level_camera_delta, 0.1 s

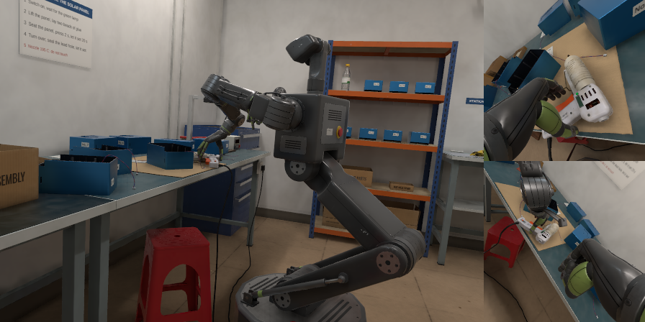R 64 53 1870, -12 99 -4, -97 -12 -21, 0, tips 21 44 80, 18 48 124, 6 43 75, -10 40 66, -22 39 60. L -131 206 1695, 0 100 1, 99 0 12, 75, tips 15 -1 125, 21 -92 125, 4 -92 126, -12 -93 122, -28 -94 108. Base. Camera 965, 1 12 99, 100 -7 0

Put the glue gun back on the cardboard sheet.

R500500500500500500500t500501500i500500500m500500500r500500501l500500500 L499460500500500500501i500499500m500500500r500500500l500500500 B500500500
